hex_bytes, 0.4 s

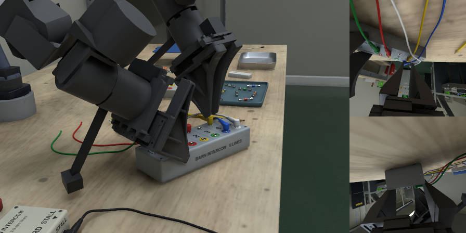R -20 240 523, 64 57 52, -62 -1 78, 65. L 46 208 602, 45 81 -38, 63 1 77, 18. Camera 272, -1 34 94, 100 4 0

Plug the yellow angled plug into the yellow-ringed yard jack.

80080080080080080045583C7FF8507FB80D800C0D
